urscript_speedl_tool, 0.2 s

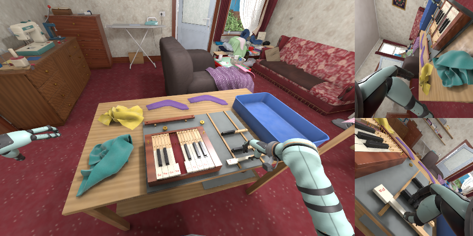R 327 485 294, -1 100 5, -24 -5 97, 20, tips 13 23 104, 20 56 105, 5 56 105. L -398 334 219, -20 87 46, -64 24 -73, 81, tips 13 10 103, 18 -89 104, 3 -90 105. Base. Head -12 33. Camera 547, 3 69 73, 100 -4 0

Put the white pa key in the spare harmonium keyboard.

speedl(in_tool([-0.003, 0.000, 0.001, 0.00, 0.00, 0.00]), a=5) # right
rq_move(191) # right
set_thumb([0.000, 0.000, 0.000]) # right
set_index([0.000, 0.000, 0.000]) # right
set_middle([0.000, 0.000, 0.000]) # right
speedl(in_tool([0.000, 0.000, 0.000, 0.00, 0.00, 0.00]), a=5) # left
rq_move(0) # left
set_thumb([0.000, 0.000, 0.000]) # left
set_index([0.000, 0.000, 0.000]) # left
set_middle([0.000, 0.000, 0.000]) # left
set_base([0.000, 0.000, 0.00])
set_head([0.00, 0.00])
